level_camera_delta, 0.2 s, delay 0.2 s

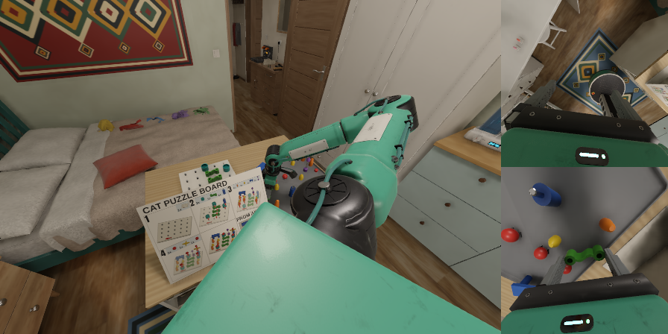R 95 633 519, -1 100 0, -27 0 -96, 77. L -645 249 -194, 0 100 0, 57 0 82, 110. Base. Head -55 43. Camera 696, 0 68 73, 100 0 0

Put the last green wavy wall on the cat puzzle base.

R477463534500451500490 L500500500500500500500 B500500500
